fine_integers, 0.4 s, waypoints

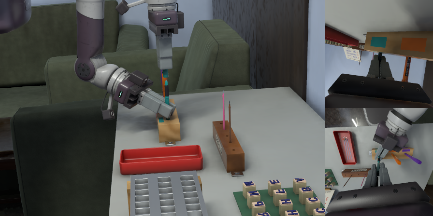R 436 -104 182, 0 0 -100, 3 100 0, 11. L 437 -105 69, 72 -55 -43, 61 79 0, 9. Base. Camera 165 -1286 466, 20 93 -31, 97 -23 -6
43559,-10400,18171,-513,-31370,14,1132,43663,-10486,6855,6566,19280,-4182,859,0,0,0

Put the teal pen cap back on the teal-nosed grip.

43559,-10400,16771,-2277,-31330,25,19,43619,-10462,6840,6585,19272,-4166,3,22,-67,3
